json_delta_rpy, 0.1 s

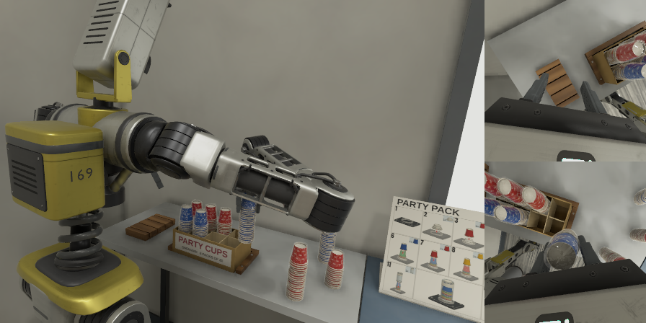R 373 -204 220, 25 19 -95, 60 -80 0, 48. L 416 227 198, 34 -23 -91, -57 -82 0, 63. Base. Camera -374 -617 555, 84 50 -22, 52 -85 7

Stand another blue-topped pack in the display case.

{"right": {"position": {"x": -0.1, "y": 21.6, "z": -2.0}, "rotation": {"roll": 0.0, "pitch": 0.0, "yaw": 2.6}, "grip": 0.40}}
